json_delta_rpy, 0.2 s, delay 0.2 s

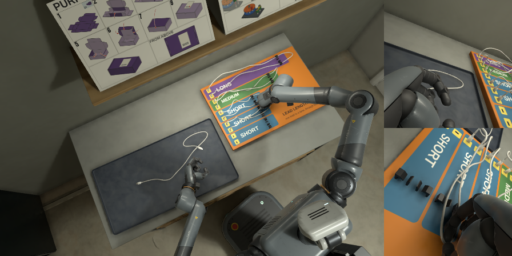R 526 -384 27, -8 -35 -93, 39 85 -35, 0, tips 17 36 109, 24 50 110, 6 45 64, -14 43 56. L 485 78 83, -12 -84 -53, -98 2 19, 10, tips 17 -28 107, 26 -64 109, 6 -44 75, -13 -40 67. Base. Camera 286 218 1508, 25 -14 -96, -63 -77 -5

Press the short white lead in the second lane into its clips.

{"right": {"position": {"x": -2.5, "y": 1.7, "z": -0.3}, "rotation": {"roll": 6.9, "pitch": -1.5, "yaw": -0.1}}, "left": {"grip": 0.11}}
